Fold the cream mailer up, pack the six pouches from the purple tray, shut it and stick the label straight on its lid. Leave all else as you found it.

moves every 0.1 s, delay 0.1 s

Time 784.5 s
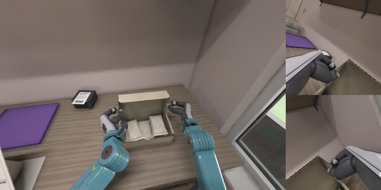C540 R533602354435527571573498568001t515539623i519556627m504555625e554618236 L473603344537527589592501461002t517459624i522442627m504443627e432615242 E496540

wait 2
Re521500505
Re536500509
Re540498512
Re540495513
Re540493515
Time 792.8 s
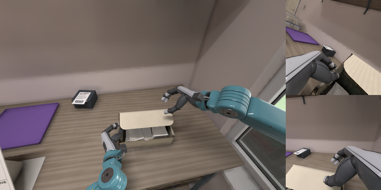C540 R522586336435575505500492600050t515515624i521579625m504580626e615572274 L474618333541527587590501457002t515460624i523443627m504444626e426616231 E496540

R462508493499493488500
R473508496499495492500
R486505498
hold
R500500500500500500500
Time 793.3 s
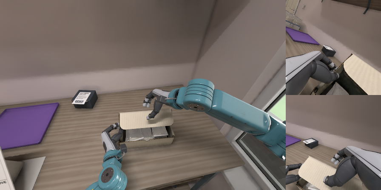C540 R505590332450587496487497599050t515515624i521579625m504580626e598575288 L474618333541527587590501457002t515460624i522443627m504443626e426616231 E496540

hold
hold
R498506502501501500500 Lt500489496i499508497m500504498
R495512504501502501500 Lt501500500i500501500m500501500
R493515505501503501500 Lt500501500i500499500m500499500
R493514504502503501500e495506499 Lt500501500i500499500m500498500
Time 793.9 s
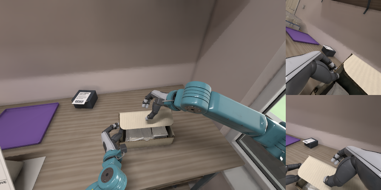C540 R504592333450587498488496599050t515515624i521579625m504580626e597576288 L474618333541527587590501457003t515461624i522442627m504443626e426616231 E496540

R496512503502502500500e498504498 Lt499501500i500498500m500497500
R499509502502501500500 Lt500502500i500498500m500497500
R499508501502500500500 Lt500509500i499491499m500493499
R500508501502500500500 L500500499t500515500i499484498m500489499
Rm499498499 L498500491t500518500i499484497m500485499
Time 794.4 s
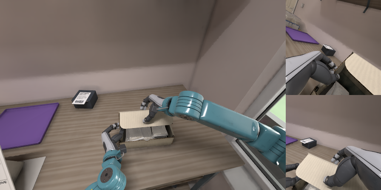C540 R502598335449586502491492599051t515514624i521579625m505581626e596580287 L474619333542528586590500456009t515463624i522438627m504440626e426616231 E496540

R500503500 L495499482t500517500i500488499m500486500
R500502499500500500500 L493498477t500510500i500495500
Rm499497500 L490498476
L485496478
R500501500501500500500 L479495480e476493484
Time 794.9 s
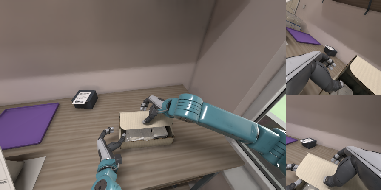C540 R502599335449586504491490599051t515514624i521579625m504581625e596580286 L471618324543528586590500455049t515485624i521420625m504421626e421616223 E496540

R500505499504500500500m500496500 L475494484e472491487
R501509498508500501500 L473492489e473489489
R501511497509500501500 L472489494e473487491
R501513497510500501500 L473490496e475487494
R500513499509500501500 L483494499
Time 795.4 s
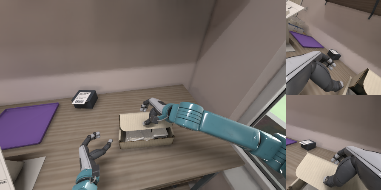C540 R502602335448585512491480598050t516514624i521579625m504579625e597583283 L458614316543528586589500455050t515486624i521420625m504421626e407610216 E496540

R500513499508500501500m500499500 L494498500
R500513499507501501500
R500512499506501500500
R500511499506500500500
R501510498506500501500m501500500
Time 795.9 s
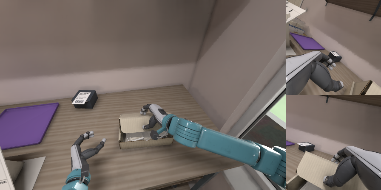C540 R502607335447581525492466594050t516514624i521579625m504578625e598589277 L454612316543528586590500456050t515486624i521420625m504421626e403608215 E496540

R501508498t499501501m501500500
R500504499501500500500m500501500
Rt498502500m499500500
Rm499499500
hold
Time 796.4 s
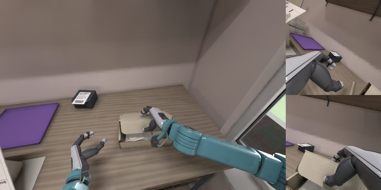C540 R502609334447580529492461592051t515514625i521579625m504580625e599592274 L454612316543528586590500456050t515486624i521420625m504421626e403608215 E496540

hold
R501505497504500500500
R502509494508499501500
R503511492509499501500m500498500
R502511493509500501500m500497500
R501511494508500501500e501509486
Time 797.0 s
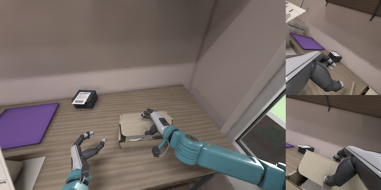C540 R502612332446575537491451587051t515514625i521579625m504582626e600595269 L454612316543528586590500456050t515486624i521420625m504421626e403608215 E496540

R501511495506500501500m500495499e501507488
R501510496505500500500m500494499
R501509497505500500500
R501506498m500494499
R501504499501501500500m500493499
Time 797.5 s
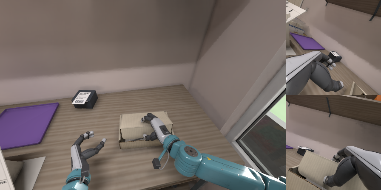C540 R503616330445571545491442581052t515514625i521579625m504582626e600599262 L454612316543528586590500456050t515486624i521420625m504421626e403608215 E496540

hold
Rm500492499
Rt500502499m500492498
hold
R501501501498500500500
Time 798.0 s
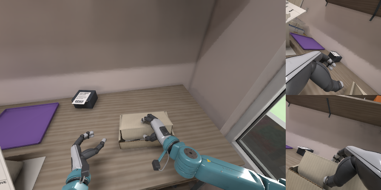C540 R503617329445570546492441580051t515513624i521579625m504581625e599600261 L454612316543528586590500456050t515486624i521420625m504421626e403608215 E496540

R501500500493500500500t500503500
R501499498487500499500m499493499
R501500497484500498500
R501500497483500498500
R501502498483501498500t501503500
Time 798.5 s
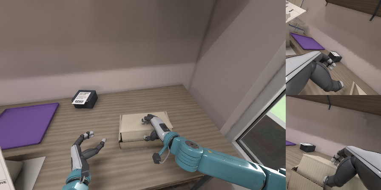C540 R503617328446578532491457590048t515515624i521579625m504578625e600596266 L454612316543528586590500456050t515486624i521420625m504421626e403608215 E496540

R500503497483500498500t501500500
R500504497483500498500t500498500m500496499
R500505497484500498500m500497499e498488516
R500507498486500498500
R500509498488500499500m500499500
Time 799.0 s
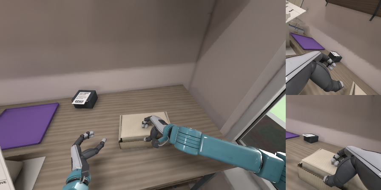C540 R503619326449586507491486599048t515515624i521579625m504576624e600591274 L454612316543528586590500456050t515486624i521420625m504421626e403608215 E496540

R500509499492500499500
R500507499495500499500m500500501
R500505499m500501501
R500502500
Rm500501501
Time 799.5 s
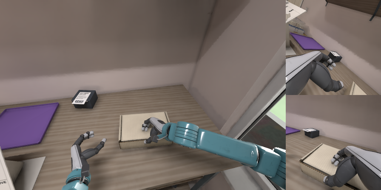C540 R503622325450587498491497599049t515514624i521579625m504577625e599589277 L454612316543528586590500456050t515486624i521420625m504421626e403608215 E496540

Rm500502501
hold
Rm500503501
hold
Rm500504501
L499500504500501501500
R499502501m500504501 L496501524499507505500
R499503501m500504501 L493500543498513509500e478489537
Rm500505501 L491497546497515510500e472482541
R500503501 L491493538497516511500e471477536
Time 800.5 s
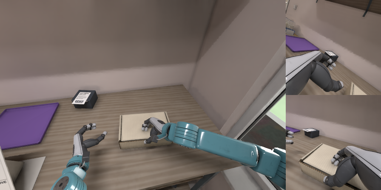C540 R503622325450587498491496600049t515514624i521579625m504577625e599589277 L452612327550533580583507445050t515486624i521420625m504421626e399606223 E496540

L492488526497517511500e469472528
R500501501m499506502 L493485517497517511500e468467522
R500494502m499507502 L493482510497516510500
R501483503 L493481505496516510500
R505469507501500500500m500501500 L494479501497517511500
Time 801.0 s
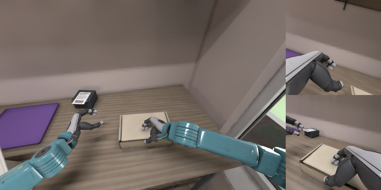C540 R503621325450587498491497600052t515514624i521579625m504583626e599589277 L449606337563548560561517422050t515486624i521420625m504421626e383591238 E496540

R510462513503501499500m500497499 L494478497497517511500
R515464522508503496500m500496499 L493477495497517510500
R519470528512504492500e504482511 L492477493498517510500
R521476530515505491500m500498500e504484509 L491476490499517510500
R520480530516506491500 L491474487499517509500
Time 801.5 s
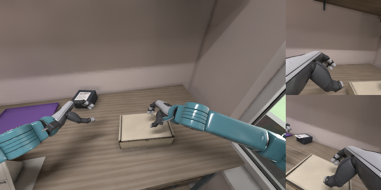C540 R511603336458590512494484599051t515514624i521579625m504580625e601581282 L445594334567564537529523407050t515486624i521420625m504421626e371568242 E496540

R519482529515506491500 L490474485499516509500
R518483527514505491500 L489475484500515508500
R518485526513505491500 L489475482500515507500
R518485526513505492500 L489474481500515507500
R515487522512505493500 L488474479500516508500
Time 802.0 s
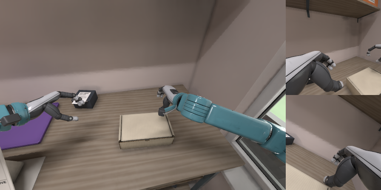C540 R522594352475589539499460591050t515514624i521579625m504579626e602576285 L439580325565574518499525403050t515486624i521420625m504421626e365549235 E496540

R510492515508503495500 L487472475500517509500
R504496507504501498500 L485469470500517509500
R502498503502501499500 L483467466499518510500
L481467464499518510500
L480467462499518510500
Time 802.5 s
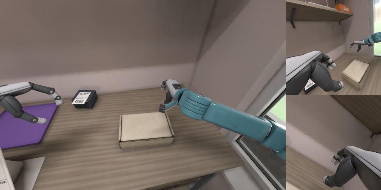C540 R526590358483585549500450587050t515514624i521579625m504579626e602576285 L430564309554584501466523409050t515486624i521420625m504421626e364540224 E496540

L483472467498515509500
L491485482
L497497495499503502500
hold
hold
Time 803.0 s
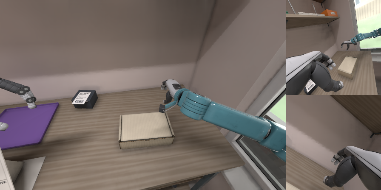C540 R526590358483585549500450587050t515514624i521579625m504579626e602576285 L424555298544589493449518416050t515486624i521420625m504421626e364538218 E496540

hold
R500502500e498506498 L500502501
R499509500e490532492 L500509501499500500500e500505501
R499518500e481557487 L500517501e501509500
R500523501e476566485 L500522501e501511498
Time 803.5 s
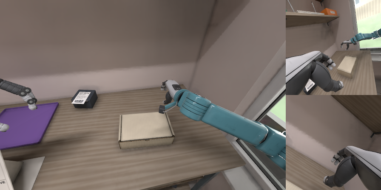C540 R526591357482585549500450587050t515514624i521579625m504579626e600579283 L424556298544589491449517416050t515486624i521420625m504421626e364536219 E496540

R501520501500500500500e473561486 L500520500e502511497
R501514499e471551486 L500514499e502507496
Re472535487 Le502501497
R500500499 L500501499
hold
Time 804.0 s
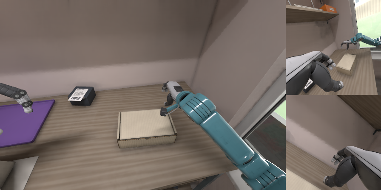C541 R527590354482586548500451587050t515514624i521579625m504579626e586600273 L424555295544589492449517416050t515486624i521420625m504421626e365532214 E496540

hold
hold
hold
B500506503
B500516508
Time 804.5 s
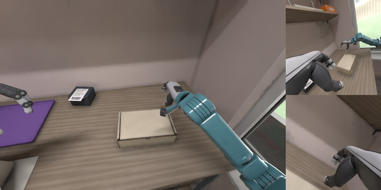C540 R527590354482585549500450587050t515514624i521579625m504579626e586600272 L424555295544589491449517416050t515486624i521420625m504421626e365532214 E496540

B500528513
B501539517
B501547522
B500554525
B499559527
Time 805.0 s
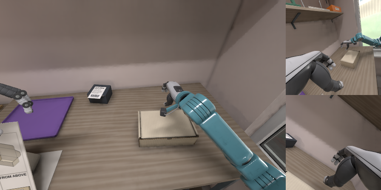C541 R526590354482586549500450587050t515514624i521579625m504579626e589600271 L424555295544589491449517416050t515486624i521420625m504421626e368532215 E496540

B499563529
B500564530
B500563530
B500560528
B500555526
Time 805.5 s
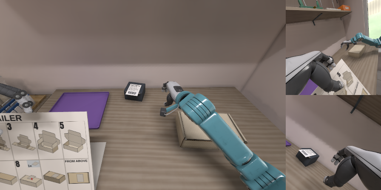C541 R527590354482586549500451587050t515514624i521579625m504579626e590600271 L424555295544589491449517416050t515486624i521420625m504421626e369532215 E496540

R501500500 B500548522
B500539518
B500529514
B500519509
B500508504
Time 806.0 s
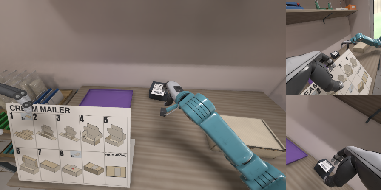C540 R527590354483586549500450587050t515514624i521579625m504579626e587600272 L424555295545589492449517416050t515486624i521420625m504421626e367532214 E496540

hold
L502499500
hold
hold
hold
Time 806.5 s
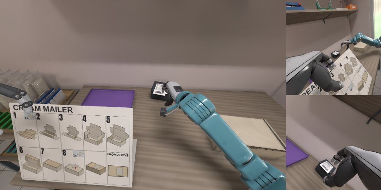C540 R527590354482585549500450587050t515514624i521579625m504579626e585600272 L424555295544589491449517416050t515486624i521420625m504421626e365532214 E496540

hold
R496508508504505498500t500502500i500498500m500497500
R491515516509510495500t500508500i500492500m500495500
R488518520511512494500t500510500i500495500m500495500
R489517520512512494500t500504500i500495500m500495500
